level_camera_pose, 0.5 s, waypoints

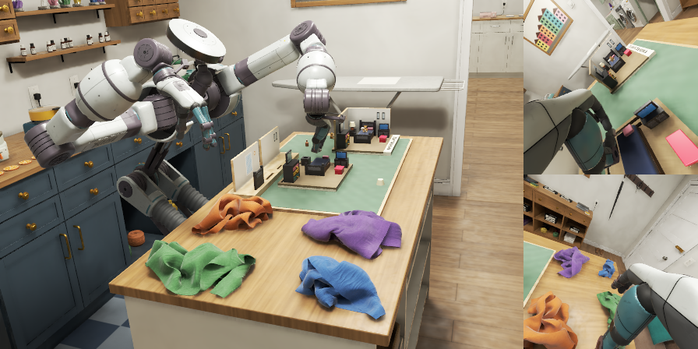R -212 371 1357, 1 100 0, 68 -1 -73, 119, tips 21 -14 152, 30 130 154, 6 130 155. L 165 584 1834, -23 97 11, -32 3 -95, 3, tips 24 -41 133, 27 -73 136, 9 -55 82. Base. Camera 670, -2 34 94, 100 7 0
R447593589501600500568499427119t500500500i500500500m500500500 L541646708477597511468503405003t500500500i500500500m500500500 B500500500

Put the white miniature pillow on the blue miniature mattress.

L541646709477597511468503405000t501498500i501503499m500500502
